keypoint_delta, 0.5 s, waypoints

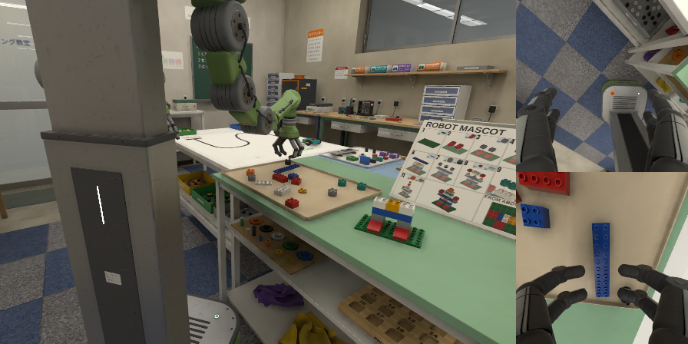R 140 308 1210, 0 100 0, -71 0 71, 42, tips 18 -29 131, 18 29 130, -18 29 130, -18 -29 131. L -426 213 1183, 0 100 0, 96 0 -27, 126, tips 18 74 147, 18 -74 147, -18 -74 147, -18 74 147. Base. Camera 369, 0 30 95, 100 -1 0

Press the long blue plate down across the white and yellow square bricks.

R501534501503500496497500502t500500500i500500500m500500500r500500500 L500500500500500500500500500
